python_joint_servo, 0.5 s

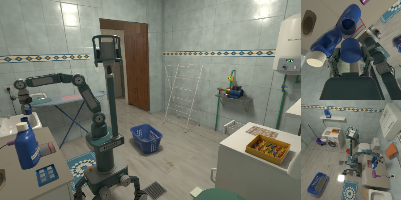R joints 8 13 82 0 86 -142, 491 -66 1162, -1 0 -100, -72 -70 1, 50. Base. Camera 516 1332 1553, -61 -74 -29, -76 65 -2
arm.servo_j([0.138, 0.218, 1.435, -0.005, 1.493, -2.482])
arm.gripper.move(0.050)
base.move(0.000, 0.000, 0.000)

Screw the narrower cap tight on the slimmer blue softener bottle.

arm.servo_j([0.148, 0.311, 1.336, -0.055, 1.531, -2.489])
arm.gripper.move(0.040)
